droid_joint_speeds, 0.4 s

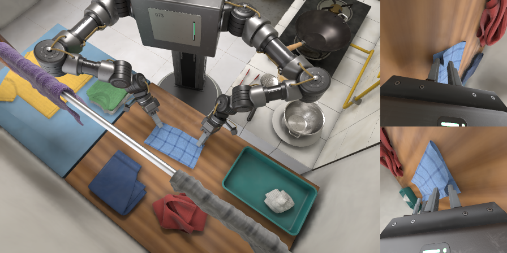R joints 97 21 -108 126 -46 -37 46, 486 -6 812, 45 50 -74, -49 -55 -67, 23. L joints 94 50 -108 130 -41 -37 33, 532 195 810, 61 -36 -71, 61 -37 70, 20. Torso joints 578. Base. Camera 841 224 1751, -37 -9 -93, -22 98 -1

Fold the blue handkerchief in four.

[0.04, 0.03, -0.01, 0.09, -0.06, -0.01, 0.08, 0.79, 0.02, 0.04, 0.00, 0.07, -0.03, -0.02, 0.03, 0.82, 0.000, 0.000, 0.000, 0.000]
